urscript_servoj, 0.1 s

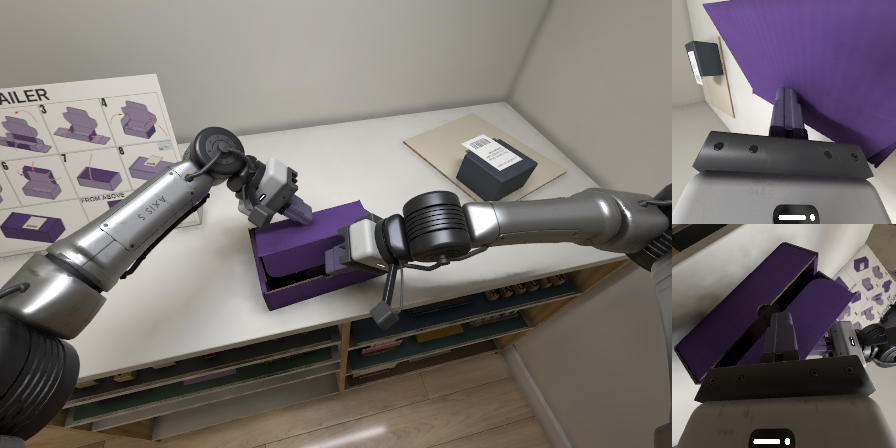R joints 82 60 -83 131 -109 46 -87, 463 -141 110, 43 62 -66, 9 70 71, 0. L joints 88 3 -88 57 -49 73 -147, 574 -133 116, -35 -64 -68, 10 70 -71, 0. Torso joints 361. Base. Head -25 51. Camera 229 -33 525, 57 -27 -78, -43 -90 0
servoj([1.4308, 1.0506, -1.4552, 2.2901, -1.9082, 0.8027, -1.5177]) # right
rq_move(255) # right
servoj([1.5434, 0.0497, -1.5299, 0.9867, -0.8504, 1.2711, -2.5649]) # left
rq_move(255) # left
set_torso([0.361])
set_base([0.000, 0.000, 0.0000])
set_head([-0.4428, 0.8911])

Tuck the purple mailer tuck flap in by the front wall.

servoj([1.4195, 1.0552, -1.4949, 2.3015, -1.9659, 0.7750, -1.4896]) # right
servoj([1.5264, 0.0621, -1.5384, 1.0199, -0.8620, 1.2458, -2.5607]) # left
set_torso([0.362])
set_base([0.000, 0.000, 0.0003])
